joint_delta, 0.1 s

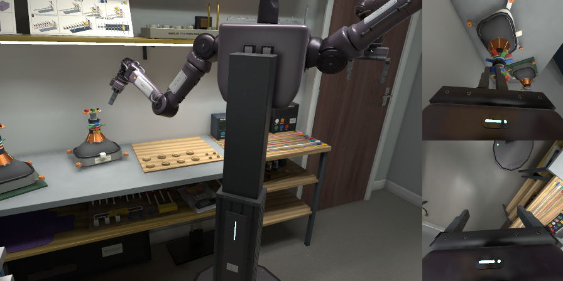R joints 27 134 -5 135 -77 46 139, 286 -361 506, 0 0 -100, 19 98 0, 110. L joints -12 32 71 90 -10 -97 60, 140 786 307, -24 44 -87, -88 -48 0, 13. Torso joints 900. Base. Camera -1006 -219 661, 87 34 -36, 38 -93 3

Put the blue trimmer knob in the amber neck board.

R499500501500500500500500 L479533519444522512516487 B500500500
